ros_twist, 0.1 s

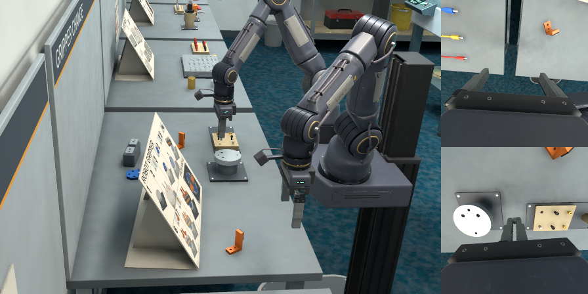R 411 -167 102, 0 -1 -100, 7 -100 1, 7. L 322 502 206, 0 0 -100, 0 -100 0, 110. Base. Camera 649 1624 921, -12 -89 -43, -99 11 5

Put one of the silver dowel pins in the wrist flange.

right_twist: {linear: {x: 0.020, y: 0.199, z: 0.051}, angular: {x: 0.02, y: 0.03, z: -0.20}}
right_gripper: {position: 0.000}
left_twist: {linear: {x: 0.000, y: 0.000, z: 0.000}, angular: {x: 0.00, y: 0.00, z: 0.00}}
left_gripper: {position: 0.110}
cmd_vel: {linear: {x: 0.000, y: 0.000}, angular: {z: 0.00}}
